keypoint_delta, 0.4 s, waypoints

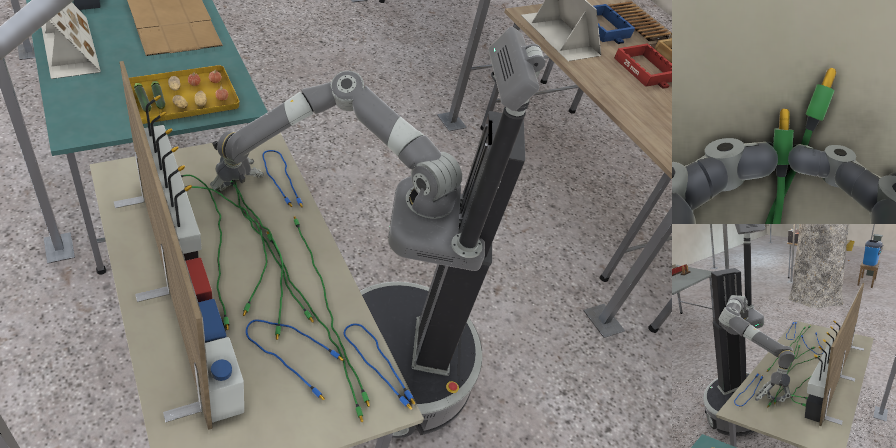R -218 1647 1697, -10 92 38, 78 -17 61, 7, tips 0 -17 157, 30 104 173, 0 14 160, -30 103 173. Base. Camera 2454, 7 73 68, 100 -9 0

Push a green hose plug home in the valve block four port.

R500492501506499502494501494t500518489i500506497m500471480r500496502 B500500500
